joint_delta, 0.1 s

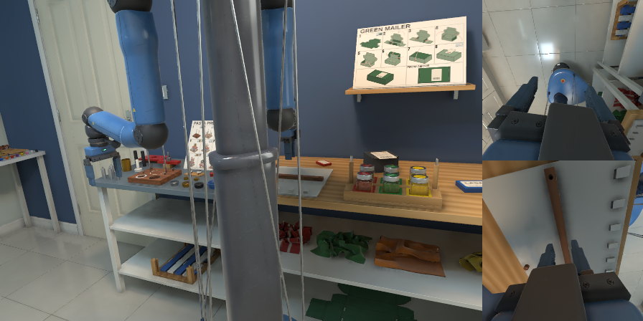R joints 32 -10 108 0 -98 103, 331 -374 915, 0 0 -100, -71 71 0, 34. L joints 31 -7 111 0 -104 0, 345 375 945, 0 0 -100, 52 -86 0, 94. Torso joints 830. Base. Camera -925 283 1284, 91 -31 -26, -34 -94 -7

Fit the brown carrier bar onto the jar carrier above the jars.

R494503453500543506500 B500500500
